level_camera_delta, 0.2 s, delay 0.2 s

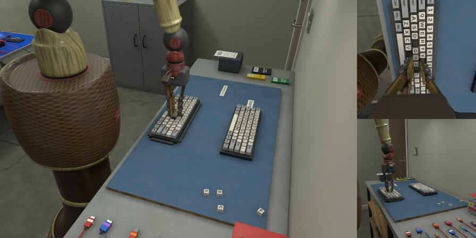R -11 596 916, 0 100 0, 94 0 -34, 18. Base. Camera 657, 0 57 82, 100 0 0

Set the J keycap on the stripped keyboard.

R499500500500500500504 B500500500
